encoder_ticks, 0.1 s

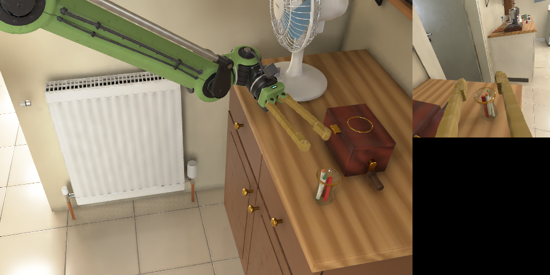R joints -61 67 127 -78 82 -91, 721 725 157, 91 -35 -22, -36 -93 0, 48. Torso joints 295. Camera 917 7 784, -41 62 -66, 83 56 0
1349,2809,3496,1157,2985,1011,48,295

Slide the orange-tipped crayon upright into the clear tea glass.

1329,2786,3485,1155,3004,1020,60,295
